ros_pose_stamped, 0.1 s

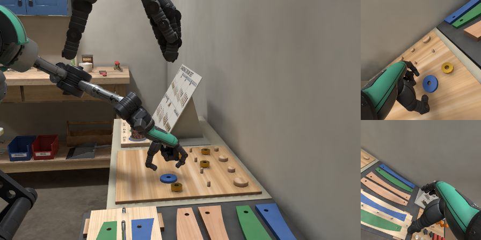R 418 -385 414, 0 0 -100, 100 0 0, 96, tips 15 -12 123, 21 106 124, 4 106 125, -13 107 122, -28 104 102. L 514 125 29, 1 2 -100, -99 -13 -1, 36, tips 16 -12 111, 15 -82 112, 6 -44 74, -10 -40 66, -21 -39 59. Base. Camera 439 -808 445, 12 95 -27, 99 -12 1
right_pose: {position: {x: 0.4177, y: -0.3846, z: 0.4138}, orientation: {x: -0.707, y: -0.707, z: 0.001, w: 0.000}}
right_gripper: {position: 0.0960}
right_thumb: {thumb_x: 0.0150, thumb_y: -0.0120, thumb_z: 0.1231}
right_index: {index_x: 0.0211, index_y: 0.1057, index_z: 0.1242}
right_middle: {middle_x: 0.0040, middle_y: 0.1062, middle_z: 0.1253}
right_ring: {ring_x: -0.0125, ring_y: 0.1067, ring_z: 0.1216}
right_little: {little_x: -0.0281, little_y: 0.1044, little_z: 0.1022}
left_pose: {position: {x: 0.5144, y: 0.1254, z: 0.0290}, orientation: {x: -0.752, y: 0.659, z: 0.002, w: 0.010}}
left_gripper: {position: 0.0359}
left_thumb: {thumb_x: 0.0155, thumb_y: -0.0118, thumb_z: 0.1114}
left_index: {index_x: 0.0154, index_y: -0.0817, index_z: 0.1120}
left_middle: {middle_x: 0.0062, middle_y: -0.0438, middle_z: 0.0741}
left_ring: {ring_x: -0.0096, ring_y: -0.0405, ring_z: 0.0659}
left_little: {little_x: -0.0211, little_y: -0.0394, little_z: 0.0591}
base: {forward: 0.0000, left: 0.0000, turn_left: 0.000}

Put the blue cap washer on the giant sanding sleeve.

right_pose: {position: {x: 0.4173, y: -0.3842, z: 0.4140}, orientation: {x: -0.707, y: -0.707, z: 0.001, w: 0.000}}
right_thumb: {thumb_x: 0.0149, thumb_y: -0.0119, thumb_z: 0.1231}
left_pose: {position: {x: 0.5199, y: 0.1104, z: 0.0207}, orientation: {x: -0.752, y: 0.659, z: -0.001, w: 0.006}}
left_thumb: {thumb_x: 0.0155, thumb_y: -0.0125, thumb_z: 0.1107}
left_middle: {middle_x: 0.0062, middle_y: -0.0438, middle_z: 0.0742}
left_ring: {ring_x: -0.0096, ring_y: -0.0406, ring_z: 0.0654}
left_little: {little_x: -0.0209, little_y: -0.0393, little_z: 0.0592}
base: {forward: -0.0001, left: -0.0002, turn_left: 0.000}
